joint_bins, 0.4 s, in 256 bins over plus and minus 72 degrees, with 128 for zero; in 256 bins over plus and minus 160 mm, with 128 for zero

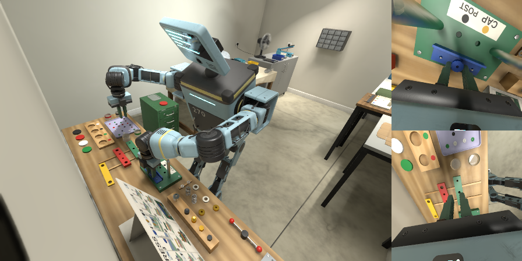R joints 110 68 -74 118 96 -104 -34, 416 -342 221, -1 -1 -100, -99 10 1, 15. L joints 112 5 -108 83 -87 73 82, 472 -29 44, -2 1 -100, -8 100 1, 27. Torso joints 443. Base. Camera 804 539 761, -62 -54 -58, -68 73 5

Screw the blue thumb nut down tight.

128 128 128 128 128 128 128 35 127 127 129 127 127 129 66 97 128 128 128 128
